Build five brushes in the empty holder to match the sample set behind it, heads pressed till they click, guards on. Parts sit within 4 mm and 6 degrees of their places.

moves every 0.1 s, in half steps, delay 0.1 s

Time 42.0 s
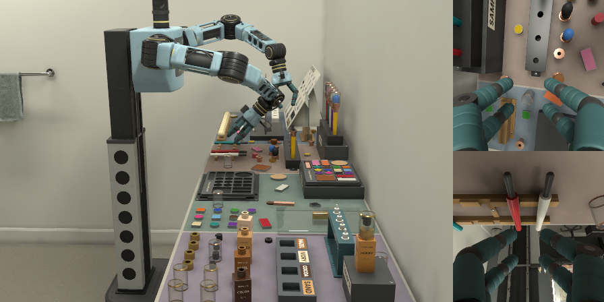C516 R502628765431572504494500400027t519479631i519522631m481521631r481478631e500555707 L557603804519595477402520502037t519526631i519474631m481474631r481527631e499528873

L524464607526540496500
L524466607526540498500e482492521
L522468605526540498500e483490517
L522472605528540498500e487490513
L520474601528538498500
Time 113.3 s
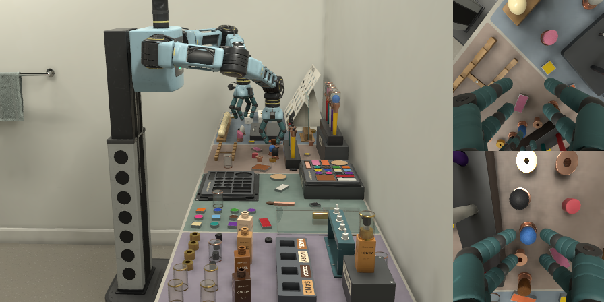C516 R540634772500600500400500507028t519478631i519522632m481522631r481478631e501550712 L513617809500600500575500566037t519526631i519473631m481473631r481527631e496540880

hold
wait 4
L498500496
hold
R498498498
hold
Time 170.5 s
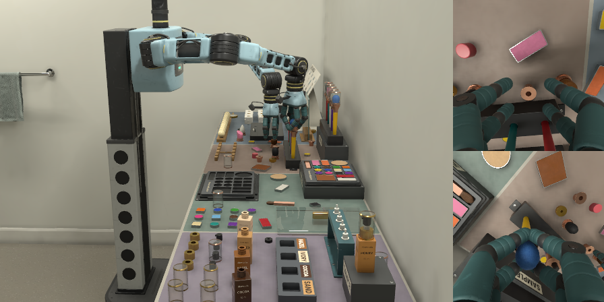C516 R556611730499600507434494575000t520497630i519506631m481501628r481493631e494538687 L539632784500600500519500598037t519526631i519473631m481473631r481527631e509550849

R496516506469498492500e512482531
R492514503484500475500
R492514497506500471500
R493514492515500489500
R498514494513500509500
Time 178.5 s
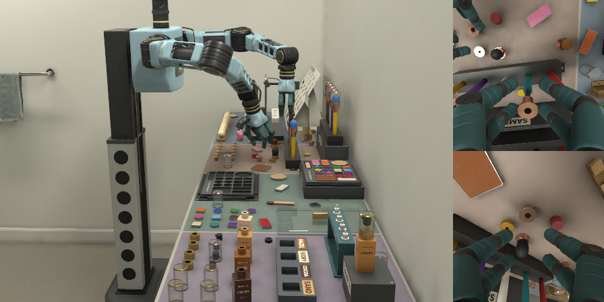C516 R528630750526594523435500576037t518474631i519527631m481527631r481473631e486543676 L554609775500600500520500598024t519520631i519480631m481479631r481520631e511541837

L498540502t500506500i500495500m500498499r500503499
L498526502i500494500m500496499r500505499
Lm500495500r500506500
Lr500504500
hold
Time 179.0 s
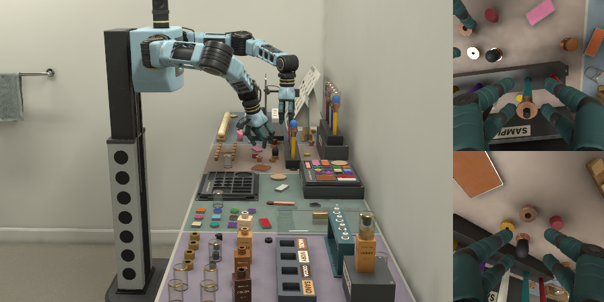C516 R528630750526594523435500576037t518474631i519527631m481527631r481473631e486543676 L554615775500600500520500598035t519525631i519475631m481476631r481525631e511544837

hold
hold
hold
hold
hold
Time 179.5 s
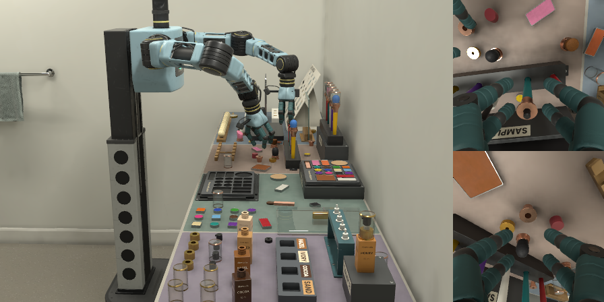C516 R528630750526594523435500576037t518474631i519527631m481527631r481473631e486543676 L554615775500600500520500598036t519526631i519474631m481475631r481526631e511544837

hold
hold
R500526504
R502550504500500498500
R502564504
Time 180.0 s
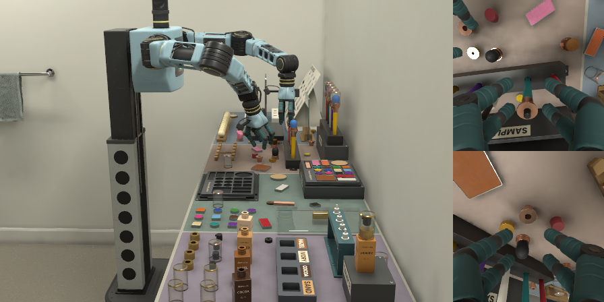C516 R528633750525594523435499576037t518474631i519527631m481527631r481473631e487543676 L554615775500600500520500598036t519526631i519474631m481475631r481526631e511544837

R500558502e511526517 L498500500
R498538502
hold
R496504500
Rt500504500i500495500m500495500r500505500
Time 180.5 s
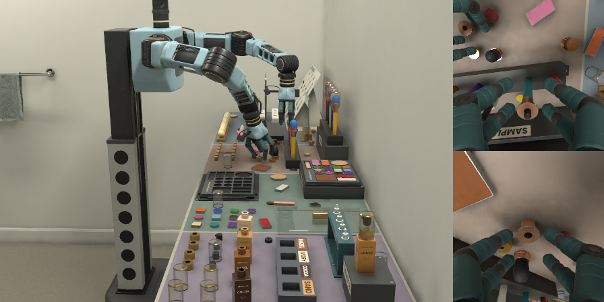C516 R529642750526594523435500576037t518474631i519527631m481527631r481473631e489549679 L554615775500600500520500598036t519526631i519474631m481475631r481526631e511544837

hold
Rt500504500i500495500m500495500
Rt500501500r500502500
Rt500504499i500493498m500493498r500507498
Rt500501500i500498500m500497500r500502500
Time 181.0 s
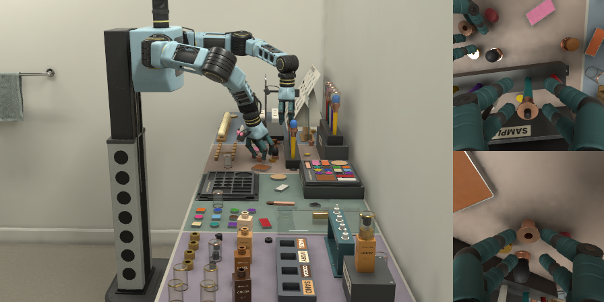C516 R529642750526594523435500576026t518478631i519521631m481521631r481479631e489549679 L554615775500600500520500598036t519526631i519474631m481475631r481526631e511544837

Rt500504499i500493498m500493498r500507498
Rt500507498i500490497m500490497r500509497
Rm500491497
Rt500507498i500490497m500493498r500507498
Rt500506499i500491498m500498500r500502500
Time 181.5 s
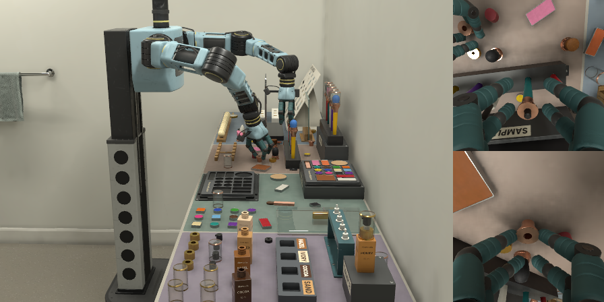C516 R529642750526594523435500576022t518480630i519518630m481509628r481490627e489549679 L554615775500600500520500598036t519526631i519474631m481475631r481526631e511544837

Rt500504499i500493498m500502501r500498501
Rt500503500i500495499m500505502r500495502
Rt500502500i500496499m500506502r500494502
Rt500501500i500497499r500495502
Ri500498500m500504501r500496502 L496486502t500498500i500503500m500502500r500498500
Ri500499500m500503501r500497501 L496464502t500494498i500508498m500507498r500493498
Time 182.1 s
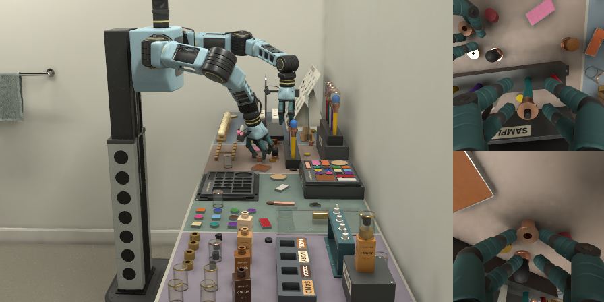C516 R529642750526594523435500576024t518479631i519519631m481515630r481484630e489549679 L554614775500600500520500598035t519525631i519474631m481475631r481526631e511544837

Rt500501500 L490454503t500498500i500502500m500502500r500499500
Rm500502500r500498500 L474466504500504500500t500495499i500507499m500506499r500494499
R498482502 L453486516500506502500t500500501i500501500m500500501r500500501e498484532
R500452502e500490502 L428508533502508502500t500496499i500507499m500506499r500494499e496488556
R507422512m500501500e498460494 L414522557502508502500t500501501i500498501m500498501r500501501e490492577
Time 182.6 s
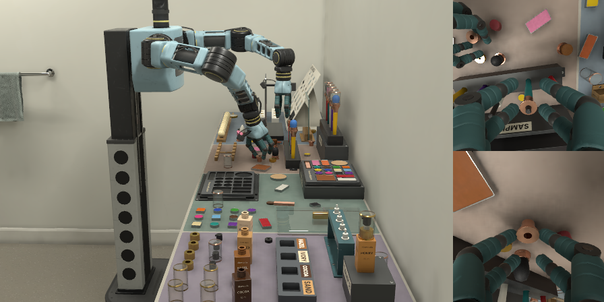C516 R529639750526594522435500576024t518479631i519520631m481518630r481481631e488547678 L547609777500600500523500597024t519521631i519481630m481480630r481521630e510540843

R518402527 L409530575
R531392544 L412530589500504502500i500496501
R543396559 L419532596500504504500t500501500
R551404570498500502500 L423532600
R558410576 L430534604502504502500
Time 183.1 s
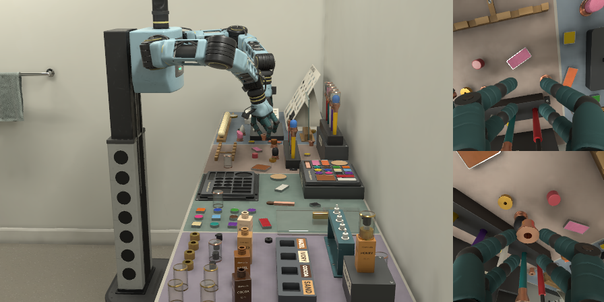C516 R535620758526594522435500576024t518479631i519520631m481518630r481481631e490539681 L531615793500600500527500596027t519522631i519479631m481478631r481522631e507540860

R562416580498500502500 L432532605e449502594
R566424581 L434534607502504500500
R574436583500498500500 L434534605500504500500
R582452582i500499499 L436538605500504500500
R584470574 L439538595500506500500
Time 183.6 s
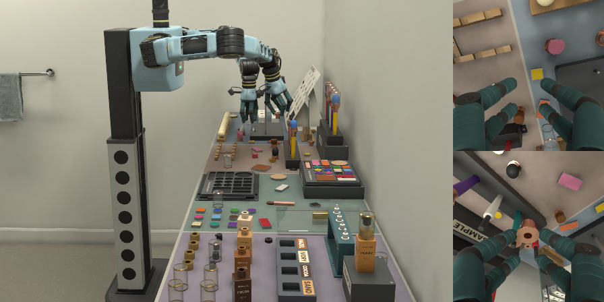C516 R552603777524595521434500575024t518479631i519520631m481518630r481481631e499534701 L516623818500600500530500596027t519522631i519478631m481478631r481522631e491542885

R577490558502500496500 L446536578500506500500
R559502538 L460528551500506500500
R533506518i500497500m500499500r500501500 L476516526
R514504503502500496500t500502500m500498500r500502500
Ri500496500
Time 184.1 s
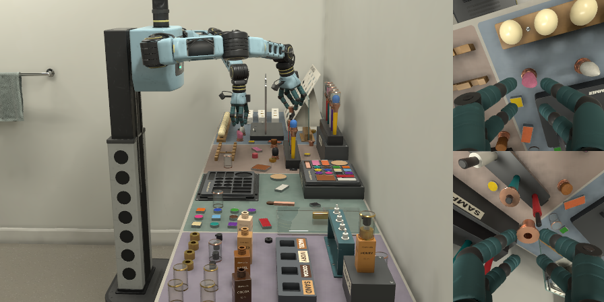C516 R563602786525594522434500575024t518479631i519520631m481517630r481482630e502537714 L508629829500600500533500594027t519522631i519478631m481478631r481522631e481544894

Rt500502499
Ri500497499
Ri500498499m500501500r500499500
hold
R498498496
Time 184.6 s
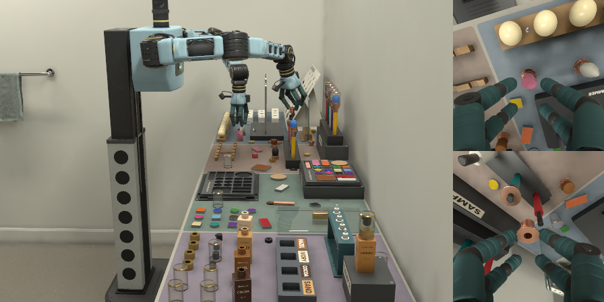C516 R563602786526594522434501575024t518480631i519520631m481516630r481483630e502537714 L508629829500600500533500594027t519522631i519478631m481478631r481522631e481544894

R498498494t500501500
hold
R498498496
hold
hold
R492502521500500498500i500498500e502496522
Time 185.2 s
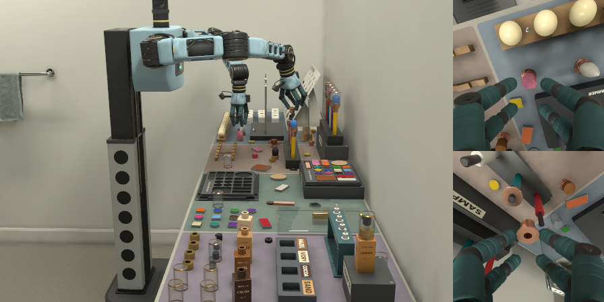C516 R563602785526594522434501575024t518479631i519520631m481517630r481482631e502537714 L508629829500600500533500594027t519522631i519478631m481478631r481522631e481544894

R489506539
R489514537
R492524523 L498500498
R494534506
R498540498502500498500
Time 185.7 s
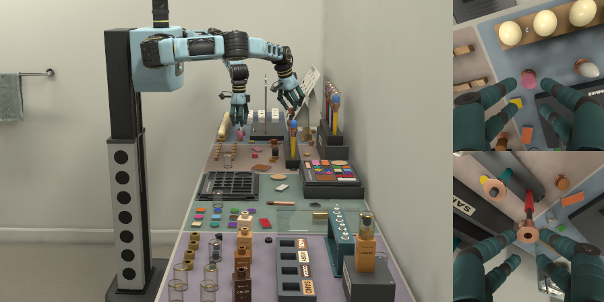C516 R562604791527594522434501575024t518479631i519520631m481517630r481482631e502538718 L508629829500600500533500594027t519522631i519478631m481478631r481522631e481544894

R498542496
R496540498t500501500i500499499 L498498498
R496526498i500499500
R496514498t500499500i500501500m500501500r500499500
Rt500497500i500503500m500504500r500496500
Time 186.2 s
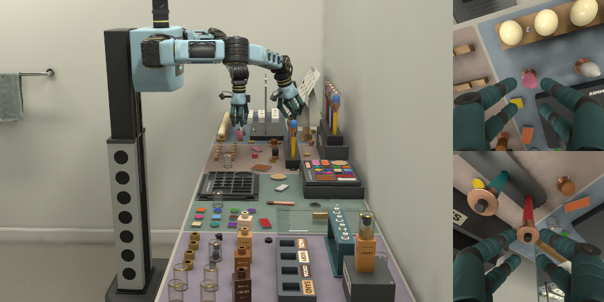C516 R562613791527594522434501575025t518479631i519520631m481517630r481482631e502542719 L508629829500600500533500594027t519522631i519478631m481478631r481522631e481544894

Rt500494500i500505500m500506500r500494500
Rt500496500i500506500m500506500r500494500
Rm500505500r500495500
Ri500502500m500504501
hold
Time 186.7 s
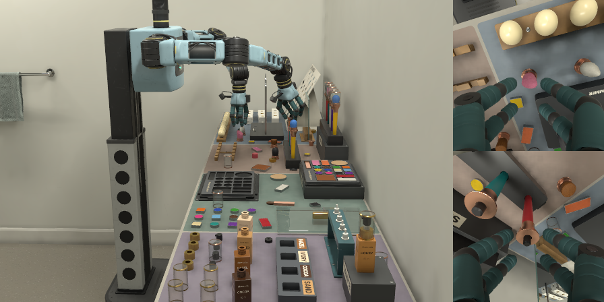C516 R562613791527594522434501575035t518474631i519526631m481523630r481476631e502543719 L508629829500600500533500594027t519522631i519478631m481478631r481522631e481544894

R498498498
Rm500501500
hold
hold
hold
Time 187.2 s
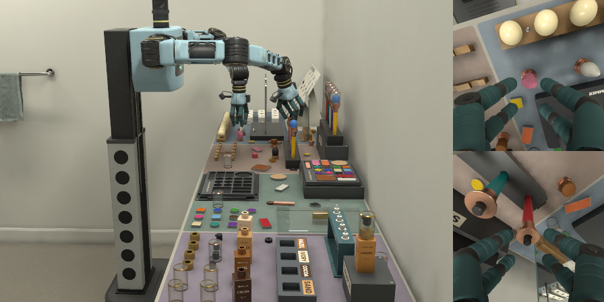C516 R562613791527594522434501575036t518474631i519526631m481526631r481474631e502543719 L508629829500600500533500594027t519522631i519478631m481478631r481522631e481544894

L498522500
L500546500500498500500e515512489
L500564500e521516484
L498566500
L498562500
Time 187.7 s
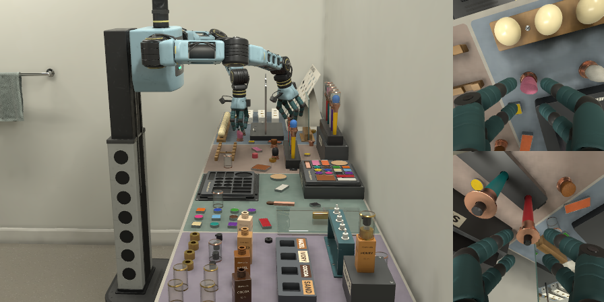C516 R562613791527594522434501575036t518474631i519526631m481526631r481474631e502543719 L509637829500600500532500595027t519522631i519478631m481478631r481522631e484547892

L496554498
L498536498
hold
hold
Lt500495500i500505500m500505500r500495500
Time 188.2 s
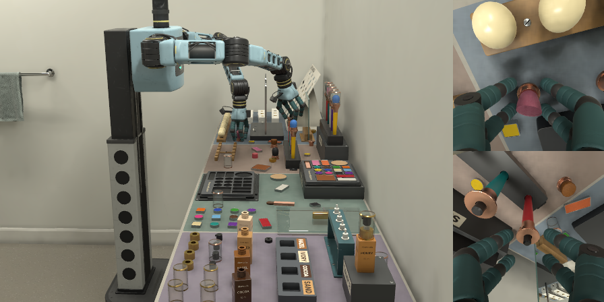C516 R562613791527594522434501575036t518474631i519526631m481526631r481474631e502543719 L509646829500600500532500595027t519522631i519478631m481478631r481522631e486550890

hold
Lt500495500i500505500m500505500
Lt500495500i500505500m500505500r500495500
Lt500495500i500505500m500505500r500495500
Lt500495500i500505500m500505500r500495500
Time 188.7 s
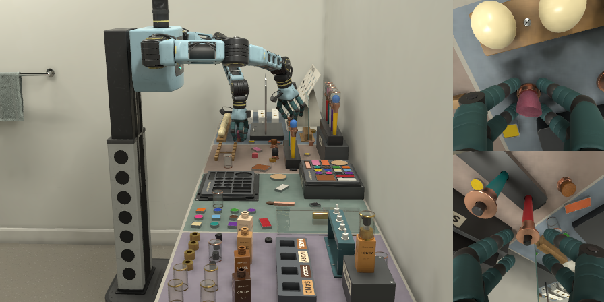C516 R562613791527594522434501575036t518474631i519526631m481526631r481474631e502543719 L509646829500600500532500595017t519516631i519484631m481483631r481517631e486550890

Lt500495500i500505500m500505500r500495500
Lt500495500i500505500m500505500r500495500
Lt500495500i500505500m500505500r500495500
Lt500495500i500505500m500505500r500495500
Lt500495500i500505500m500505500r500495500
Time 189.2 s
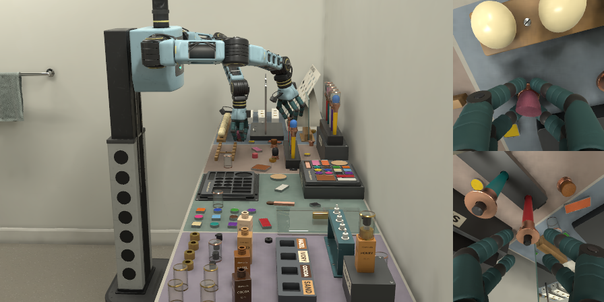C516 R562613791527594522434501575036t518474631i519526631m481526631r481474631e502543719 L509646829500600500532500595002t519509631i519490631m481490631r481510631e486550890

Lt500498499i500502499m500502499r500498499
Lt500494498i500508497m500508497r500493497
Lt500491496i500514494m500513494r500487494
Li500514494m500514494
hold
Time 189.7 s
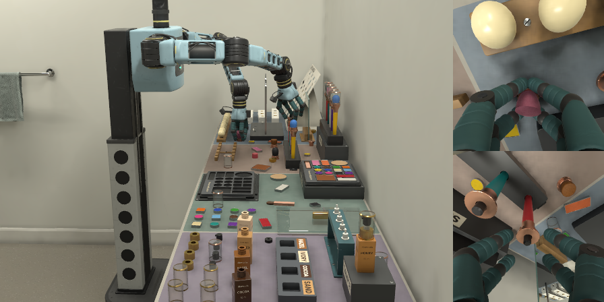C516 R562613791527594522434501575036t518474631i519526631m481526631r481474631e502543719 L509646829500600500532500595000t519506631i519493631m481493631r481507631e486550890

hold
R489470491500502502500t500502500i500496499m500497500r500502500 L498476498
R481444483498504502500t500505499i500491498m500492499r500507499e499462480 L498454498500496500500
R468430468496514504500t500501500i500497499m500498500r500501500 L502446494500484500500
R454434453493524509500t500505499i500493499m500493499r500506499 L503450490500470500500
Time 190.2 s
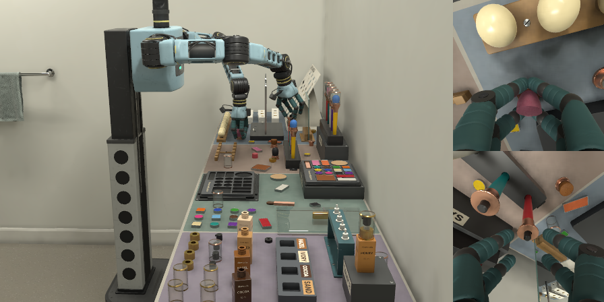C516 R561609790527594522435501576031t518476631i519523631m481524631r481476631e502540717 L509643829500600500531500595000t519506631i519493631m481494631r481506631e485549891

R445452434491534515500t500501500i500499500m500499500r500501500 L513456481500460500500
R436474421491538517500t500504499i500494499m500493498r500506499 L520456472500456500500
R431498409491540519500t500499501i500503501m500502501r500499501e483472435 L528458466500454500500e526484478
R428514401491540519500e481478433 L531458462500452500500
R426528399491540519500m500504501 L535458457500452500500
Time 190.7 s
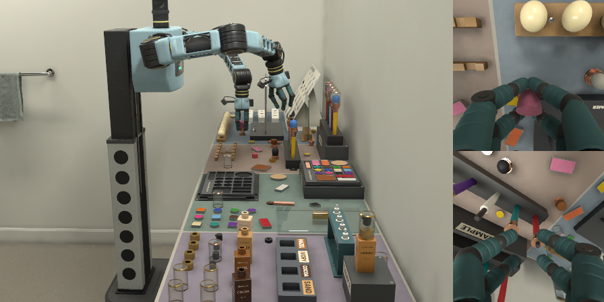C516 R550601777523597511454501589022t518480630i519518630m481518630r481481630e500530705 L512633825500600500504500600000t519506631i519493631m481494631r481506631e486546890

R426538399493540519500 L537456453500452500500
R428546401493540519500 L540456451500452498500
R433550403495542518500 L542458451500452498500
R433550403497542520500e469514434 L542460451500452498500
R435548405497540520500e465514434 L542460449500452500500
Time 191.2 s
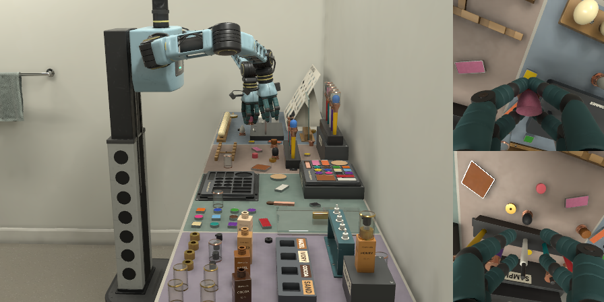C516 R535609755512599502482501598027t518478631i519522631m481522631r481479631e494530690 L521623816500600500468500595000t519506631i519493631m481494631r481506631e494543883

R439540412499536518500e463510441 L542458449500452500500
R448532428499528516500e466512448 L542458451500454500500
R467518454501518510500 L543460453500454498500
L543460453498454498500
R494502494 L543462453498452498500
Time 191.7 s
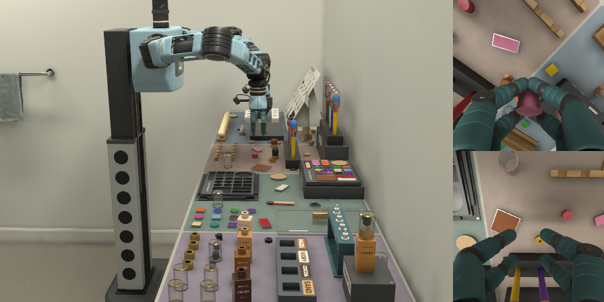C516 R523617738501600500506500600027t518478631i519522631m481522631r481479631e487532677 L530615805500600501437499578000t519506631i519493631m481494631r481506631e501541873

L545464455498452500500
R498500500 L543466455500452500500e524484444
L543466455500452498500
L543468455500452498500
L543470457500452498500
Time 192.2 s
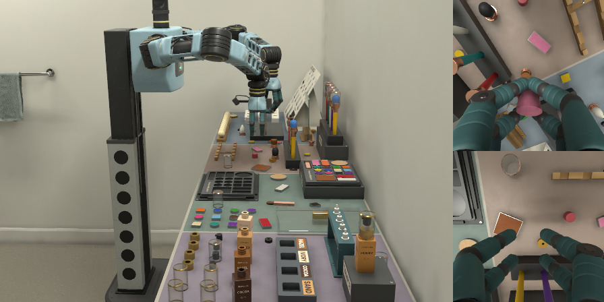C516 R523617738500600500507500600027t518478631i519522631m481522631r481479631e486533677 L540607795499600500414499551000t519506631i519493631m481494631r481506631e506538862

L543474459500454498500
L545476459498454498500
L547482460498452498500
L547488460500452498500
L543496465500458498500
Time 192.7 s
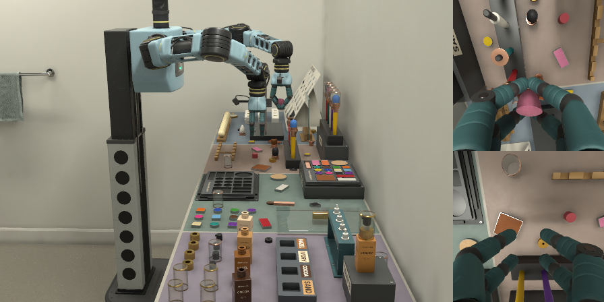C516 R523617737500600500507500600027t518478631i519522631m481522631r481479631e486533677 L552602785499600500401499513000t519506631i519493631m481494631r481506631e510538847

L538500469500466498500
L525502480500478498500
hold
hold
hold
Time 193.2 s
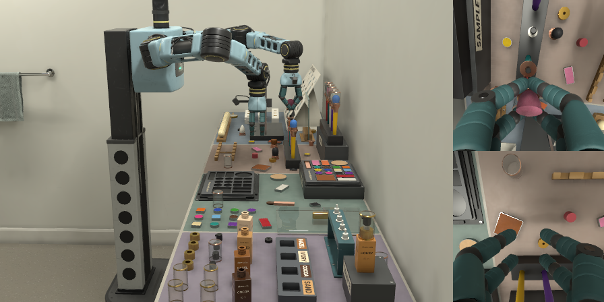C516 R523617737500600500507500600027t518478631i519522631m481522631r481479631e486533677 L558602779500600501400500494000t519506631i519493631m481494631r481506631e511539839

hold
hold
hold
R498500502 L496500504
hold
hold
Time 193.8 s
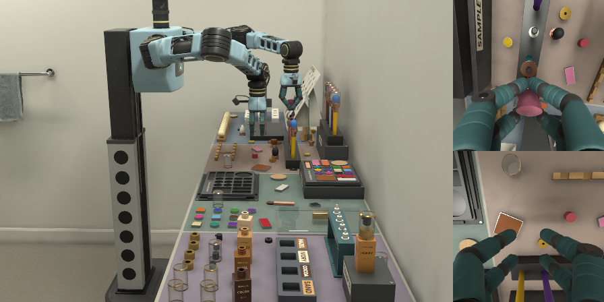C516 R523617737500600500507500600027t518478631i519522631m481522631r481479631e486533677 L558602779500600500400500494000t519506631i519493631m481494631r481506631e511539839

R498498502 L498498502
R498498502 L498498502
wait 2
L499518480500510500500t499487493i500520489m500519490r500481490
L499534460498518500500t499480488i500529481m500528482r500472482
L499540460498518500500t499479487i500530479m500530480r500471480
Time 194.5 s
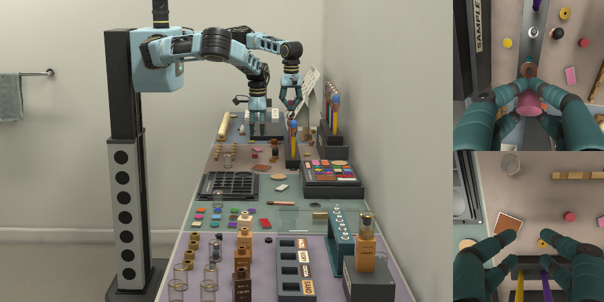C516 R523617738500600500507500600027t518478631i519522631m481522631r481479631e486533677 L558603778500600500400500496000t519505631i519494631m481494631r481506631e511539839

L498532476i500531479e502512470
L498524494e501508484
L496520502
L498520504
L498522504500500500500
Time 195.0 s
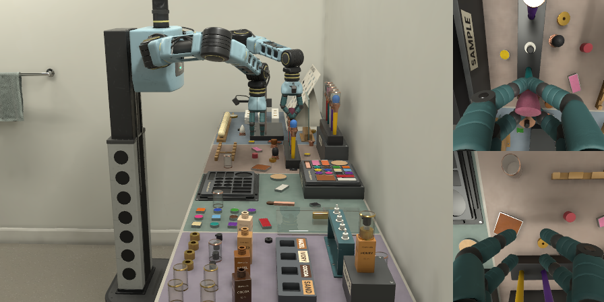C516 R523617738500600500507500600027t518478631i519522631m481522631r481479631e487532677 L558609774500600500400500503000t520504630i519494631m481495631r481505630e511542833

L498526502
L498530502
L498530502
L498530502
L498526502t498484491i500530480r500471481
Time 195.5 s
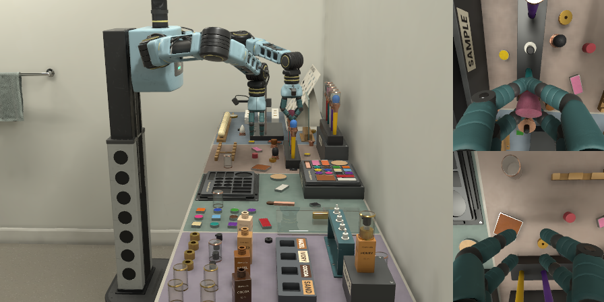C516 R522617738500600500507500600027t518478631i519522631m481522631r481479631e487533677 L559612774500600500400500503000t520501629i519494631m481495630r481506630e511544832

L498524502
L498512502
L498502502
L498500502
hold
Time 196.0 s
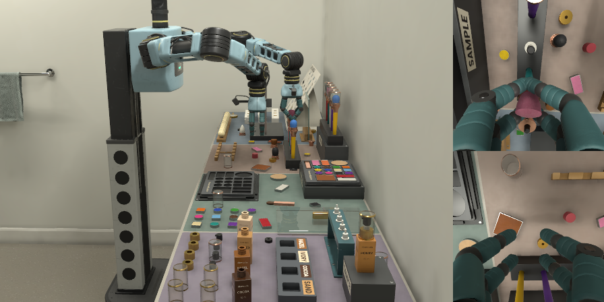C516 R523617738500600500507500600027t518478631i519522631m481522631r481479631e487533677 L559612774500600500400500503000t520501629i519494631m481495630r481505630e510544832

hold
hold
L496500502
Lt498484490
hold
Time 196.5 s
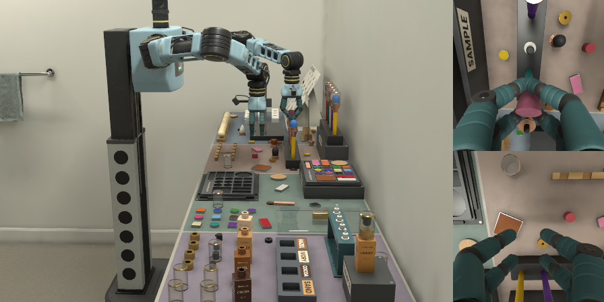C516 R523617738500600500507500600027t518478631i519522631m481522631r481479631e487532677 L559612774500600500400500503000t520501629i519494631m481495630r481505630e511544833

L498500502
L496496502i500531479
Lt499488493i500527482m500524484r500475484
Lt499502499i500509493m500507494r500492494
L498496502t499519503i500488499m500487500r500513500
Lt499525503i500480500m500479501r500520501
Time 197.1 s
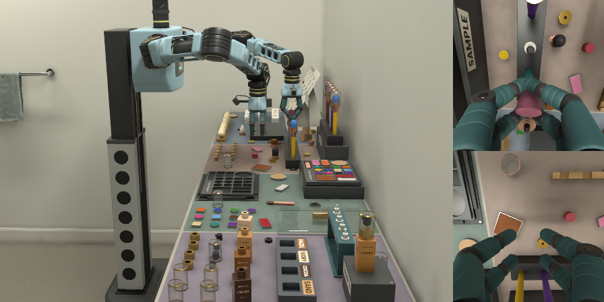C516 R523617738500600500507500600027t518478631i519522631m481522631r481479631e487532677 L559611774500600500400500503000t520502628i519494631m481495630r481506630e511544833

Lt499525503i500477501r500521501
Lt499518500i500485501r500519501
Lt499505500i500494500r500507500
Lt500499500r500501500
hold
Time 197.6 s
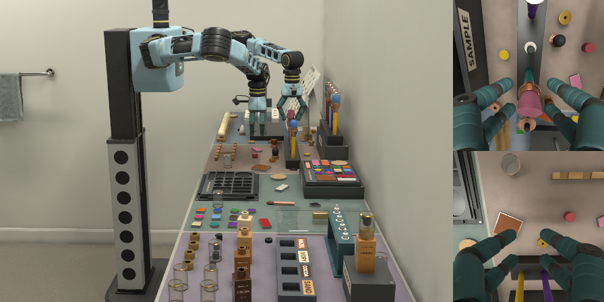C516 R523617738500600500507500600027t518478631i519522631m481522631r481479631e487532677 L559611774500600500400500503040t519529631i519474631m481475631r481529631e511544833

Lr500498500
Lt500499500
hold
hold
hold
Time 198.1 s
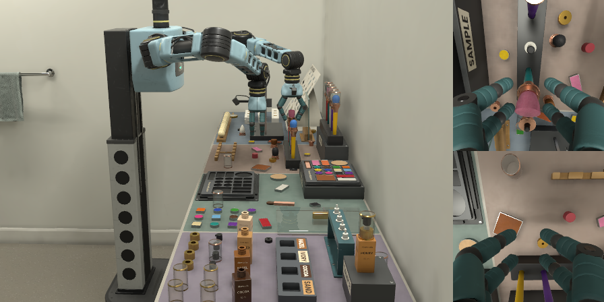C516 R523617738500600500507500600027t518478631i519522631m481522631r481479631e487532677 L559611774500600500400500503037t519526631i519474631m481474631r481527631e511544833

hold
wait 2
L497486484m500499500
L496474468t500495500i500505500m500505500r500495500
L494476470
L495486482t500495500i500505500m500505500r500495500
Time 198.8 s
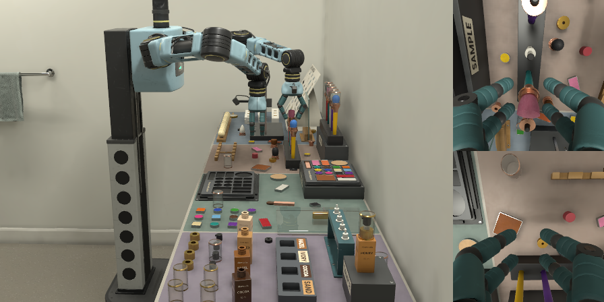C516 R523617738500600500507500600027t518478631i519522631m481522631r481479631e487532677 L559609771500600500400500503033t519524631i519475631m481476631r481525631e510543830

Lt500495500i500505500m500504500r500495500
Lt500497499i500503499m500504499r500497499
Lt500494498i500509497m500509497r500492497
Lt500499499i500502499m500503499r500498499
Lt500496499i500506498m500507498r500493498
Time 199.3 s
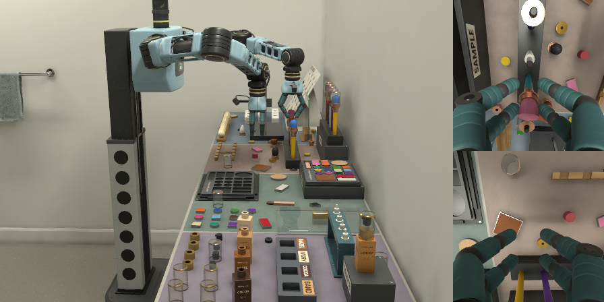C516 R523617738500600500507500600027t518478631i519522631m481522631r481479631e487532677 L558608769500600500400500503018t519517630i519483630m481481631r481520630e510543828

Lt500495499i500508498m500511497r500489497
hold
L498498502500498500500i500505499
L500498504500488500500t500506502i500492503m500500501r500500501
L502498502500476500500
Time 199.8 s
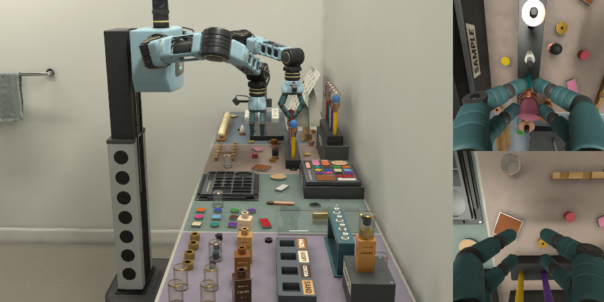C516 R523617738500600500507500600027t518478631i519522631m481522631r481479631e487532677 L558608769500600500400500502005t519512629i519491628m481482631r481519630e510543828

L502498502500468500500r500499501
L502498502500468500500t500508501i500490502m500495500r500504501
L500500502500478498500t500508500i500490500m500491499r500507500
Li500492500m500491499r500508500
Lm500495500r500505500
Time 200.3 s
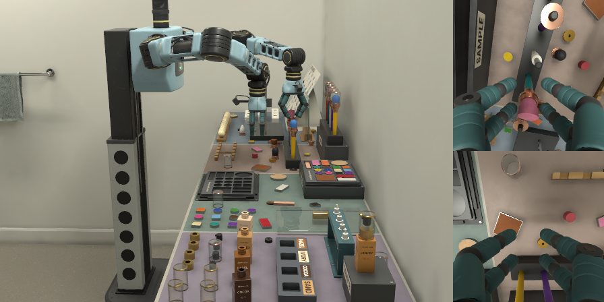C516 R523617738500600500507500600027t518478631i519522631m481522631r481479631e487532677 L559608769500600500402500482034t519525631i519475631m481474631r481525632e510543828

Lm500499500r500501499
L498498502500500500500m500501500
hold
hold
hold
Re502504502 L496466502e500478498
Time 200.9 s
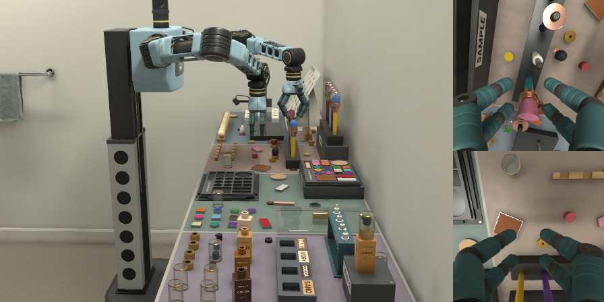C516 R523617738500600500507500600027t518478631i519522631m481522631r481479631e487532677 L560608769500600500402500482037t519526631i519474631m481473631r481526631e510543828

L496432504500504500500
L494412506500516500500
L493412511502530500500
L493424517502540500500
L492434523502546500500
